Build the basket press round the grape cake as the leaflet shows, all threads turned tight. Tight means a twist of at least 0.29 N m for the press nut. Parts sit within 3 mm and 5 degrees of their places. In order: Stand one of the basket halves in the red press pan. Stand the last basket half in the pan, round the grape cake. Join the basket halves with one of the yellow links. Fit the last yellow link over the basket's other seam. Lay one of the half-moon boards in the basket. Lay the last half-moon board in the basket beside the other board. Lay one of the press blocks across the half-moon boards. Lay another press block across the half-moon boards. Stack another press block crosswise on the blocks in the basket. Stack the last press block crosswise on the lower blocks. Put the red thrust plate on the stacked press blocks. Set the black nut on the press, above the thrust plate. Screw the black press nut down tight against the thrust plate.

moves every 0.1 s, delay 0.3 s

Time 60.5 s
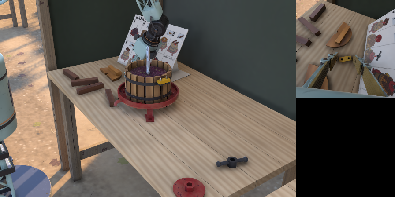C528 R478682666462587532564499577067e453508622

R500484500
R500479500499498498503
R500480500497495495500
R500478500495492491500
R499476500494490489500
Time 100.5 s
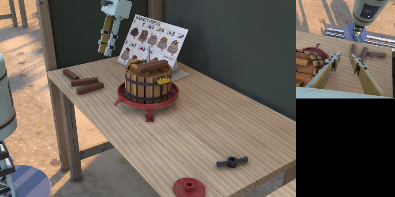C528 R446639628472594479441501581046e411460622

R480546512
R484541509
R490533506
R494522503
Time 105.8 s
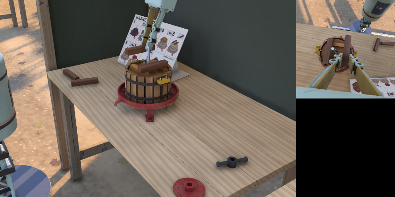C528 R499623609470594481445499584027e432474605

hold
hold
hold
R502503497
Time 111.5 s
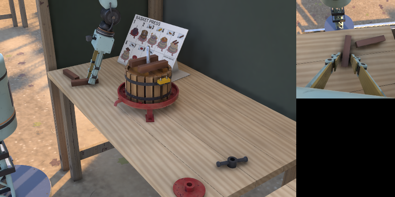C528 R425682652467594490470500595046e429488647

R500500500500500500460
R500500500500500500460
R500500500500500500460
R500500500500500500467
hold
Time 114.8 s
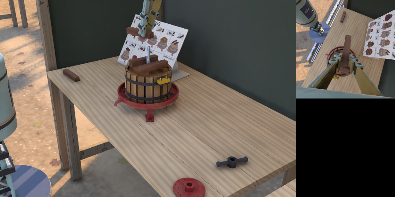C528 R500602600479595523571499570027e419460580

R515534490501509500500
R508534495500506499500
R504529498500503499500
R500519500
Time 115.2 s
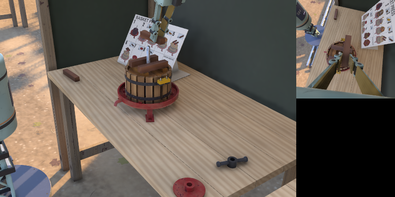C528 R510610592480594528581500559027e429468574

R501511500499501499500
hold
hold
R500500500
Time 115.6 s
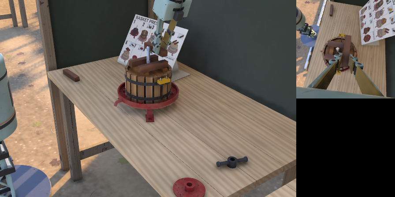C528 R512620591481594529583500555027e432472573

hold
R499501500
R497504498
R495508496
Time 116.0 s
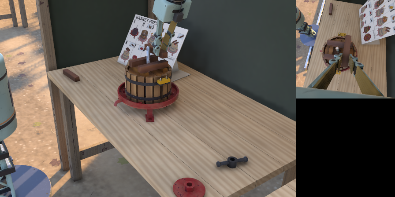C528 R512621591482594528584500555027e432472574

R496512496
R497512498
R499511500
R500508500
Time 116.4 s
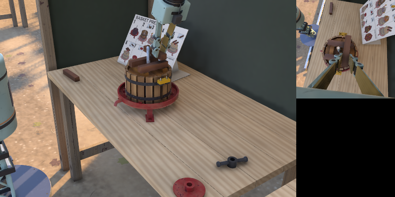C528 R510624590482594529584500555027e433472573

hold
R500501500
hold
hold
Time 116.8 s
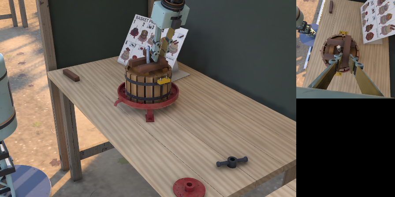C528 R510627590481594529584500555027e434474573

R500501500500501500513
hold
hold
hold
hold
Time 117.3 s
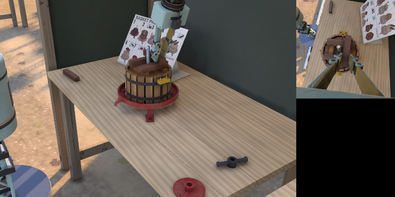C528 R510627590482594529584500554029e434474573

hold
R500495500
R500487500
R499476500500500500506
R498467501
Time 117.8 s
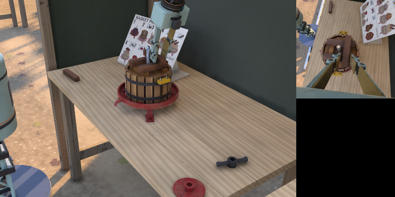C528 R510627590482594529584500554040e434473573

R496460503
R492458506500499501500
R486464510
R478472514500499501500
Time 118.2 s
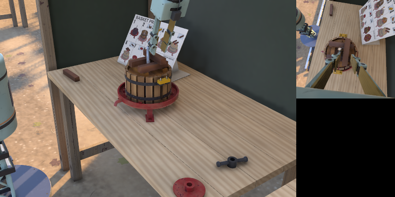C528 R509614591482594529584499554046e428467573

R471480518500499501500
R465488522
R461499525500499501500
R457507528500498501500
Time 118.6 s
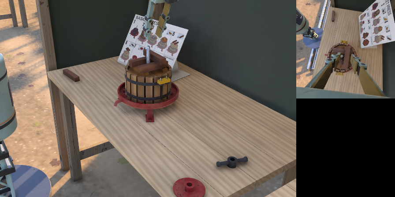C528 R501602596482594528584500555046e417458577

R455513529
R455518529501498501500
R455521528
R456524528
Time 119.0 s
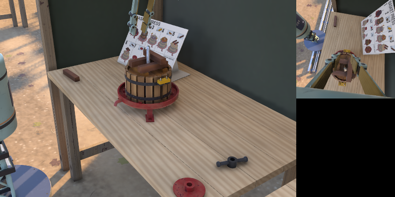C528 R484604608482594527583500556046e407450583

R457526528500499501500
R458527527500498501500
R459528527
R459529526501499501500
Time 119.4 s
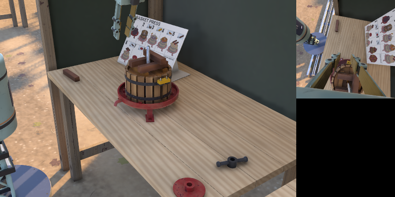C528 R465613619482594527582499557046e401447589

R458530526501499501500
R459530526501498501500
R459530526
R460530526
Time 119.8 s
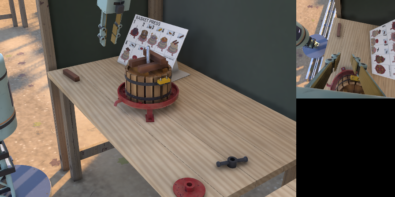C528 R448626631481594527581500559046e401447596

R460530526501499501500
R460531526
R461532525501499501500
R461532525501499500500
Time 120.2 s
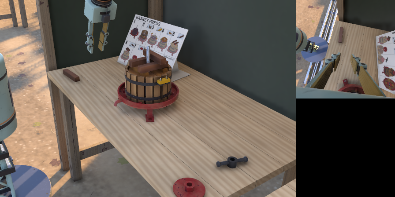C528 R431638642480594527580500560046e403450606

R462533525501498500500
R464532524
R467532522
R470531520
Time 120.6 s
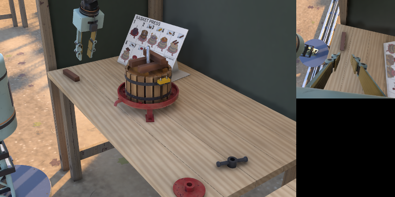C528 R415652652479594526579500562046e408457620

R476529516501499501500
R483525512
R489519507
R495513504
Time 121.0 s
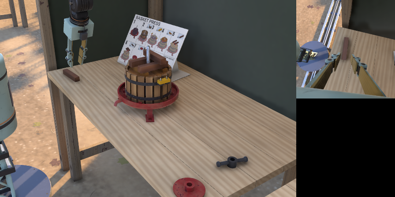C528 R403665661479594526578500563046e414467635

R498507502
R499504501
hold
hold
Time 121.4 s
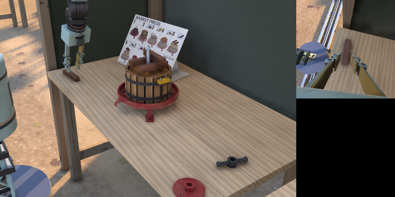C528 R400671663478594526578500563046e418473641

hold
R501506501
R501512501
R501520501
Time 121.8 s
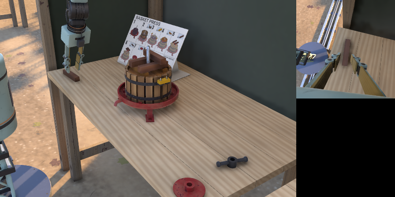C528 R399671663478594526578500563046e418474641

R501522500
R501519500
R500513500
R500506500
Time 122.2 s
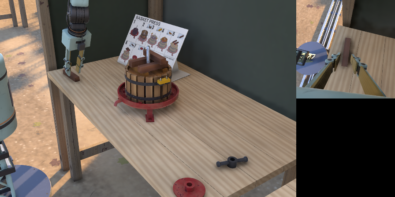C528 R400679663478594526578500563046e424481644

hold
hold
R500499500500500499460
R500500500500500499460
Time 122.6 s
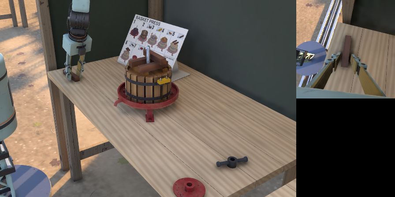C528 R400682663478594526578501563046e427485646

R500500500500500500460
R500500500500500500463
hold
hold
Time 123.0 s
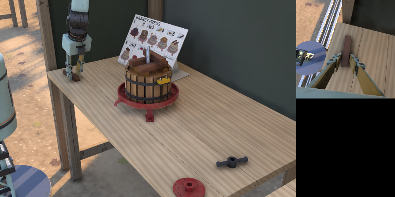C528 R400682663479594526578500563028e426485646

R500499500
R500491500
R502482498
R507470489
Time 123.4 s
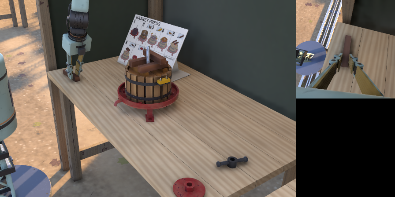C528 R400682663479594526578500563027e426485646

R513464480
R519463470500501501500
R524466465
R528470460500501501500
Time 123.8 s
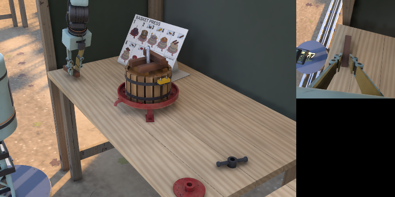C528 R402671659479594526578499563027e420473637

R528472458499501501500
R530475457499502500500
R530475458
R532476459498501500500
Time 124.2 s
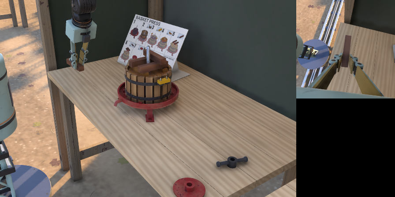C528 R413658643479594528579499562027e416461615

R533476460498501500500
R535477462
R538477463499501500500
R540477465499501500500
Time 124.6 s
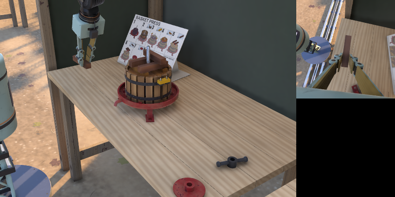C528 R426647626479594528580499560027e411454597

R541478467499502500500
R543477469
R545477471
R546477473499501499500
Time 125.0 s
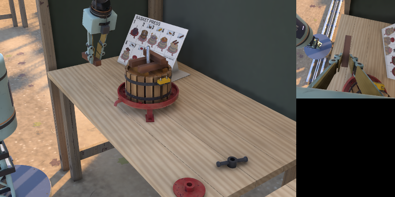C528 R441637611479594529581500559027e408451585

R547479474499502499500
R548479475
R549480476
R549481477500502499500
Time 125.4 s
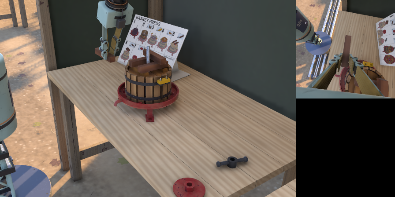C528 R459627600480594528582500557027e409452578

R550483477
R549487477500502499500
R546493478
R536502483
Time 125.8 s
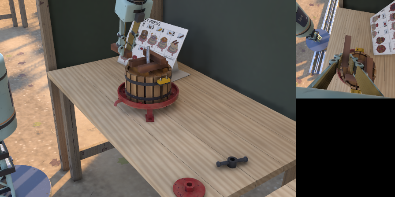C528 R479619589480594529583500556027e414455572

R526508489
R515511494
R506509498
R501505500
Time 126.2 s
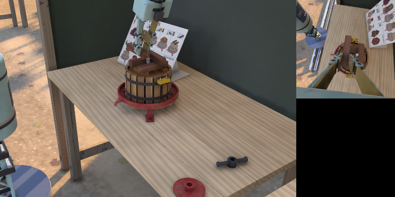C528 R494618582480594529583501555027e422462568

hold
hold
R503505502
R504510504
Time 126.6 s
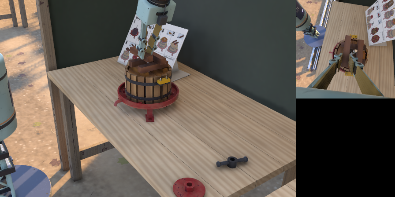C528 R496621581482594529584500555027e423464568

R504513504
R502512502
R501511500
R500509500
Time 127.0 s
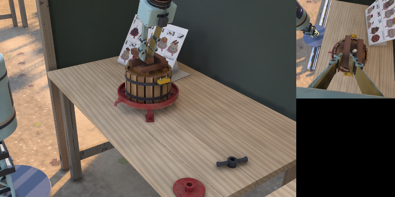C528 R497624582481594529583500555027e426466568

hold
hold
R500502500499500500513
hold
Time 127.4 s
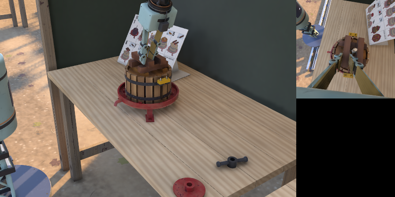C528 R497627582481594529584500555027e427467568

hold
hold
hold
hold
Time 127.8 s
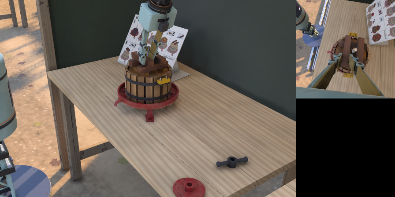C528 R497628582481594528584500555040e428468568

R500495500
R500487500
R501479497500500500512
R502477494
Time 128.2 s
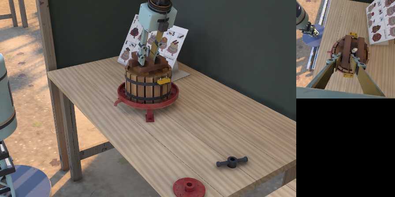C528 R497627582481594528584500555040e427467568

R504482484500499500500
R508491471500497499500
R512502458500494497500
R514510451499491496500
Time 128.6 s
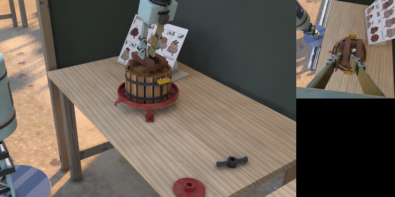C528 R498619579482594528583500555051e423464567

R514514448499488495500
R515517447498487494500
R515518447497488494500
R515519448497488494500
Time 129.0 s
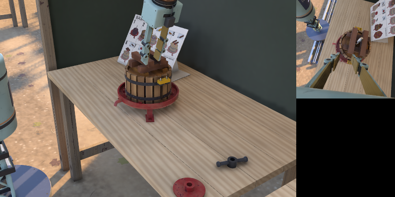C528 R503621560483595526576496565052e426468558

R514520448497488494500
R514521448496487494500
R514521448496487494500
R515521449496487495500
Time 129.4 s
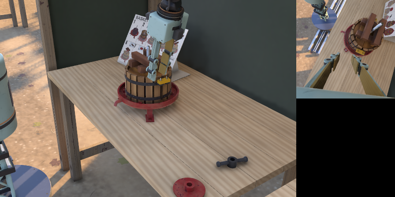C528 R509628539486597522563492577052e431475547

R515522448496488495500
R514522449496488495500
R514522449496487494500
R515523450496487494500
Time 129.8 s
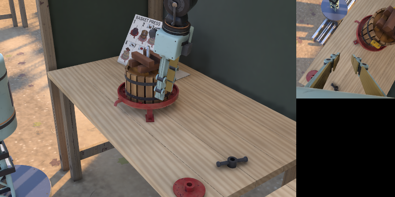C528 R515637517489598516547491588052e435484537

R515523450495487495500
R514524449495487495500
R514524450495488495500
R514525449495488495500
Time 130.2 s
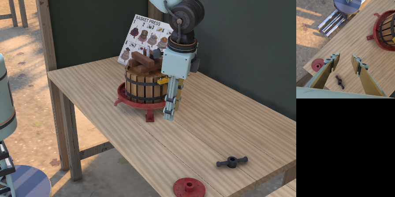C528 R520646496493599511530491595052e439494526

R515526451495487495500
R514528451495487496500
R514528454495488496500
R513529457495490496500
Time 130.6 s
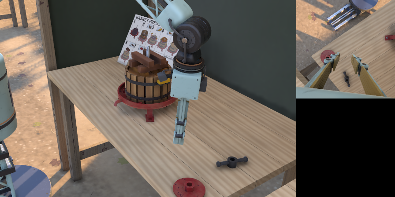C528 R525656476496600506512494599052e442506516

R510527465496492496500
R507524475497495497500
R505519485
R503514492
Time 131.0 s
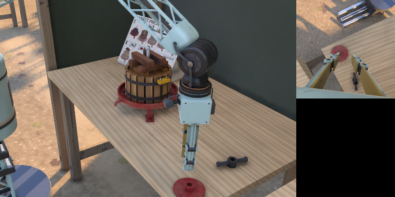C528 R530667458499600502497498600052e445519506

R502508497
hold
hold
hold
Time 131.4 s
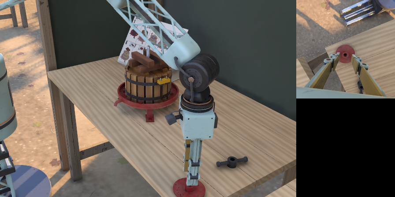C528 R531673453500600501495499600052e446525504

hold
R500506500
R499512500
R499518500
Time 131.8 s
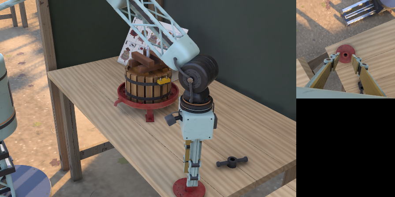C528 R531673454500600500495500600052e446524504

R500519500
R500516500
R500513500
R500506500
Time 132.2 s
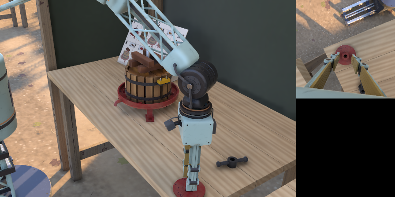C528 R531679454500600500495500600052e447528503

hold
hold
R500499500500499500460
R500500500500499500460
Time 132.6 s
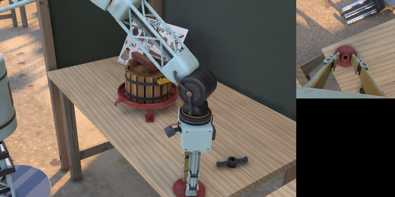C528 R531683454500600500495500600052e448531503

R500500500500500500460
R500500500500500500460
hold
hold
